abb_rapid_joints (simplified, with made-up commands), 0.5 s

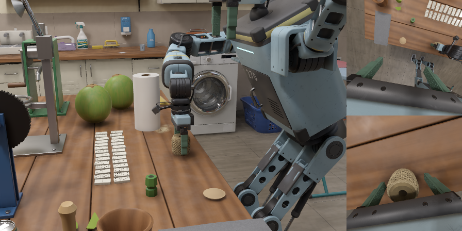R joints 119 -12 -112 73 -82 69 -96, 443 133 811, 0 1 -100, 0 -100 -1, 102. L joints 24 129 24 94 131 -102 18, 395 433 1223, 0 0 -100, 0 -100 0, 110. Torso joints 397. Camera 691 1343 1292, -17 -94 -29, -98 18 -1
T_ROB_R: MoveAbsJ [118.7,-12.5,-111.7,73.3,-82.0,68.8,-95.9], v10, fine, tool0;
T_ROB_R: g_MoveTo 102.0;
T_ROB_L: MoveAbsJ [23.9,129.1,23.7,93.5,131.2,-102.4,18.0], v10, fine, tool0;
T_ROB_L: g_MoveTo 110.0;
Set_torso [397.3];

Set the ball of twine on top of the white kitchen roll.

T_ROB_R: g_MoveTo 53.3;
